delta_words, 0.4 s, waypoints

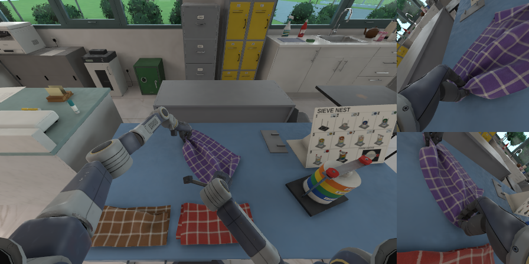R 77 617 281, 0 100 0, 37 0 93, 0, tips 16 45 122, 22 59 126, 4 58 126, -13 51 122, -28 52 109. L -72 618 571, 0 100 0, -88 0 -47, 0, tips 17 -39 126, 22 -52 126, 8 -51 127, -13 -47 122, -28 -49 109. Base. Head 0 44. Camera 1442, 0 70 72, 100 0 0

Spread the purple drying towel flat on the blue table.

R right 0 ccw 1t504530483i498476489m500488494r500500500l500500500 L left 1 up 2 open 1t503457476i497523488m496513493r500500500l500500500 B500500500
